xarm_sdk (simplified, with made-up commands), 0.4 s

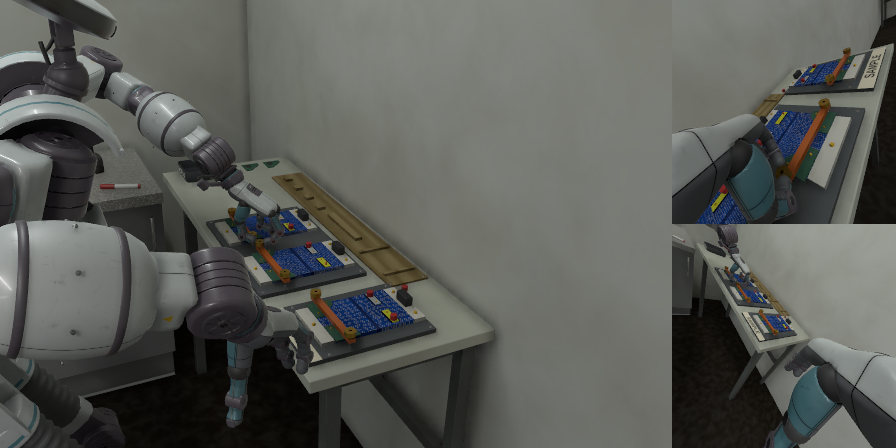R 296 -532 195, 0 0 -100, 83 56 0, 119, tips 21 -14 152, 30 130 154, 6 130 155. L 547 215 30, 1 -4 -100, -82 56 -3, 8, tips 25 -37 133, 26 -76 135, 9 -56 78. Base. Camera 41 -1286 824, 39 82 -42, 91 -42 2
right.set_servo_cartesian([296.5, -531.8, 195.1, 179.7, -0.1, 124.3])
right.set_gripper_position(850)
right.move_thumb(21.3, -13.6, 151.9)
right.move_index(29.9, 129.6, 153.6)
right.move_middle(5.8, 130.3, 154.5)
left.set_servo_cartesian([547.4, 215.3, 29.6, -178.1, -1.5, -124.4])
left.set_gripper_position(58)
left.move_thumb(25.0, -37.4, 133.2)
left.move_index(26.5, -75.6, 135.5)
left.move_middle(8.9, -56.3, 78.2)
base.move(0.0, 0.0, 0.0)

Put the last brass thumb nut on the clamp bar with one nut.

right.set_servo_cartesian([296.8, -531.9, 195.1, 179.7, -0.1, 124.3])
right.move_thumb(21.2, -13.5, 151.9)
right.move_index(30.0, 129.5, 153.6)
right.move_middle(5.7, 130.2, 154.5)
left.set_servo_cartesian([547.7, 214.5, 28.6, -178.1, -1.8, -141.8])
left.set_gripper_position(0)
left.move_thumb(25.4, -45.6, 130.4)
left.move_index(28.2, -66.7, 131.1)
left.move_middle(8.9, -56.3, 78.1)
base.move(0.0, -0.1, 0.0)
